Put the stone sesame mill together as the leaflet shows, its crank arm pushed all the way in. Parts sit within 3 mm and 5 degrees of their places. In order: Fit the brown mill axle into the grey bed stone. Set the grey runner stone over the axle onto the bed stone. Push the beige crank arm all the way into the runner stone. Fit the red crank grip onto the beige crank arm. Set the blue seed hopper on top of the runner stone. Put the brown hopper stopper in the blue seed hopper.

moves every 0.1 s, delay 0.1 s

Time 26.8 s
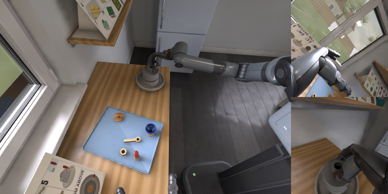C553 R514660434452585477457501590039t517518624i526574625m506574625r486543557e633632391 L504596262477495597597501523096t517513622i529394624m506393625r482393621e612635185

R502500499
R502500499
R502500499
hold
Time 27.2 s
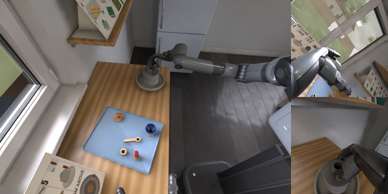C553 R514662434452585477457500590039t517518624i526574625m506573625r486543557e633633390 L504596262477495597597501523096t517513622i529394624m506393625r482393621e612635185

hold
hold
R501500498t504525494i499487498m500487496
R501499499t501508499i500496500m500496499
Rt500499500i500501500m500501500
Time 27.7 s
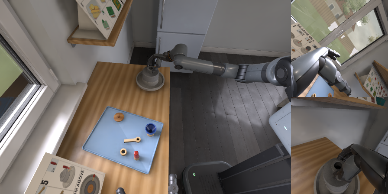C553 R514662434452585477457500590040t517518624i526574625m506574625r486543557e633633390 L505596262477495597597501523096t517513622i529394624m506393625r482393621e612635185

R501499499t500499500i500501500m500501500
Rt500499500i500501500m500501500
Rt500498500i500502500m500502500
Rt500494500i500505500m500505500r500499501
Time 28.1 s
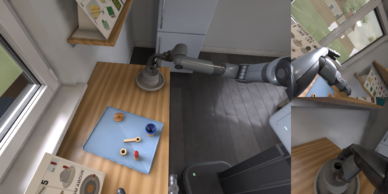C553 R514662434452585477457500590045t517515624i526577625m506576625r486543557e633633390 L505596262477495597597501523096t517513622i529394624m506393625r482393621e612635185

Ri501507499m500507499r500499505
Rt500498500i500504500m500504500r500497507
R501500500500501500500t500499500m500502500r500498507
R501500499500505501500t500497500i500503500m500503500r500499505
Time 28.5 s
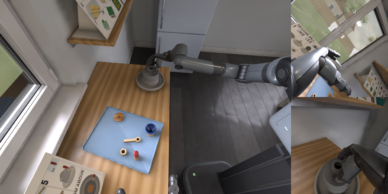C553 R514662434452585477457500590055t517511624i527583625m506582625r487541563e633633390 L505596262477495597597501523096t517513622i529394624m506393625r482393621e612635185

R500500499500509501500e499507493
R500499498499511501500
R500499498499510502500
R500500499500507501500
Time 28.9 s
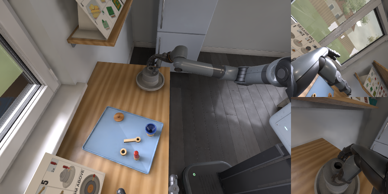C553 R514662433448583483469500595061t516508624i527586625m506585625r487540566e632637386 L505596262477495597597501523096t517513622i529394624m506393625r482393621e612635185

R500500500500503500500
hold
Rt500502500i500497500m500497500
Rt500508500i499492500m500492500
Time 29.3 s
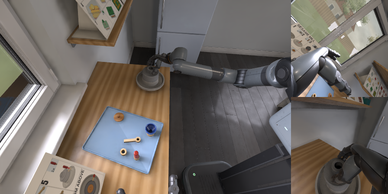C553 R514662433447583485473500596061t516508624i527586625m506585625r487540566e631637386 L505596262477495597597501523096t517513622i529394624m506393625r482393621e612635185

Rt500511500i499488500m500488500
Rt500511500i499488500m500488500
Rt500510500i500497500m500499500
Rt501503499i500498499m500497498
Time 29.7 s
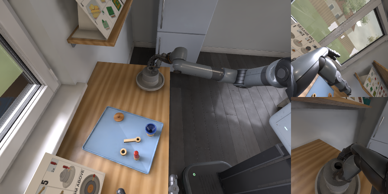C553 R514662434447583485473500596042t516517624i526576625m506576625r487540566e631637386 L505596262477495597597501523096t517513622i529394624m506393625r482393621e612635185

R501500499t502515497i499492498m500492497r500500498
Rt503526493i499485497m500485495r500500497
Rt502528492i499484497m500484495
Rt502530491i499482496m500482495r500500497
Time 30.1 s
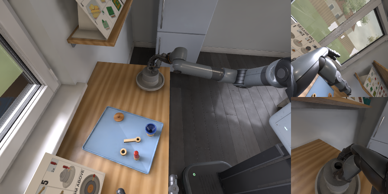C553 R514662434447583485473500596040t517519623i526576624m506576624r487540564e632637386 L505596262477495597597501523096t517513622i529394624m506393625r482393621e612635185

Rr500500497
hold
Rr500500497
R501499500500499500500
R502497500500497500500
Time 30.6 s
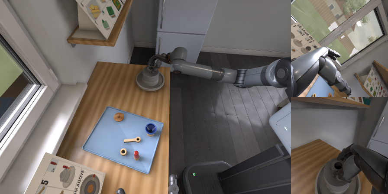C553 R514662434447583485473500596040t516519623i526575624m506575624r487540560e632637386 L505596262477495597597501523096t517513622i529394624m506393625r482393621e612635185

R503496501500494500500r500501498
R502496501500492500500
R502496501500491501500
R502497501500491501500r500501499
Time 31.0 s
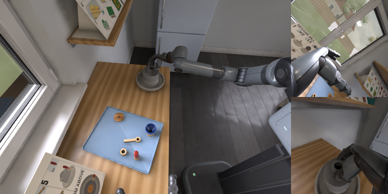C553 R514662434449584480465500594040t517519623i526575624m506575624r487541557e633635388 L504596262477495597597501523096t517513622i529394624m506393625r482393621e612635185

R502498501500493501500
R502498500500496500500
R501498500500498500500
hold
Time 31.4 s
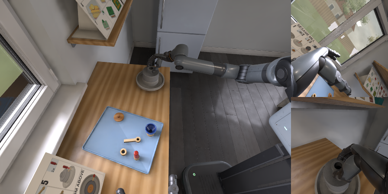C553 R515662434450583476458500591040t517519624i526575624m506575624r487542557e634633390 L505596262477495597597501523096t517513622i529394624m506393625r482393621e612635185

hold
Rt501516497i499491499m500492498
Rt500501500i500499500m500499500
R502498500500499500500t500499500i500501500m500501500
Rt500499500i500501500m500501500
Rt500499500i500502500m500502500
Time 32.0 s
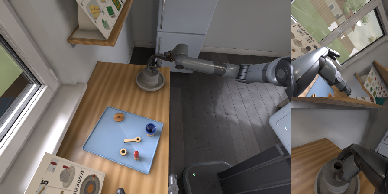C553 R515662434450583476457500590044t517516624i526577625m506577625r487542557e634633390 L505596262477495597597501523096t517513622i529394624m506393625r482393621e612635185

Rt500498500i500502500m500502500
Rt500494500i501506500m500506500r500499504
Rt500496500m500504500r500499505
Ri500502500m500502500r500499505
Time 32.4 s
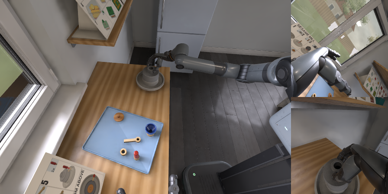C553 R515662434450583476457500590054t517512624i527582625m506582625r487541560e635633390 L505596262477495597597501523096t517513622i529394624m506393625r482393621e612635185

Ri500498500r500499505
Rt500501500i500498500r500499505
hold
hold
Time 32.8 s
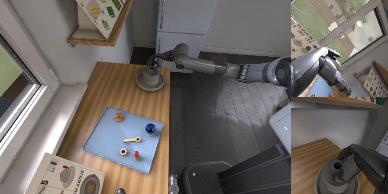C553 R515662434450583476457500590052t517513624i527581625m506582625r487540566e635633390 L505596262477495597597501523096t517513622i529394624m506393625r482393621e612635185

hold
hold
R499501500
R498501501
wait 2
